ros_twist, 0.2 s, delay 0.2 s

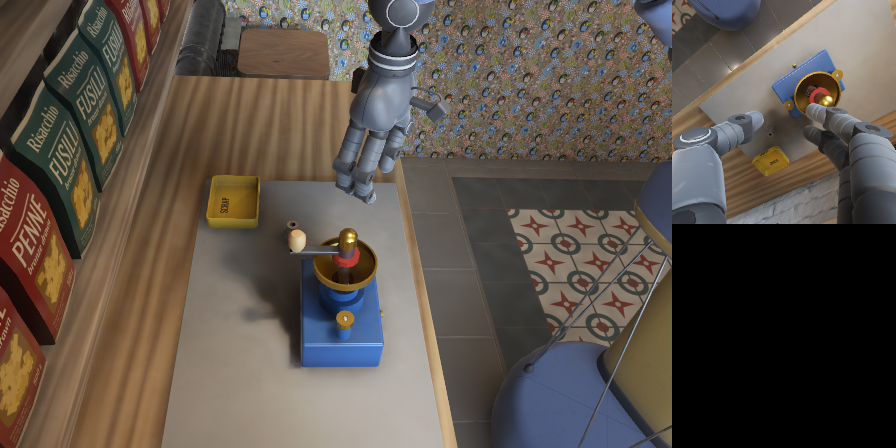R 740 -205 304, 0 0 -100, 82 57 0, 52, tips 0 -38 177, 15 36 178, -15 36 178. Camera 1049 344 843, -29 -63 -72, -93 36 7

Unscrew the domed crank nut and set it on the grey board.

twist: {linear: {x: 0.039, y: 0.041, z: -0.010}, angular: {x: 0.00, y: 0.00, z: -0.40}}
gripper: {position: 0.052}
thumb: {thumb_x: 0.000, thumb_y: 0.000, thumb_z: 0.000}
index: {index_x: 0.000, index_y: 0.000, index_z: 0.000}
middle: {middle_x: 0.000, middle_y: 0.000, middle_z: 0.000}
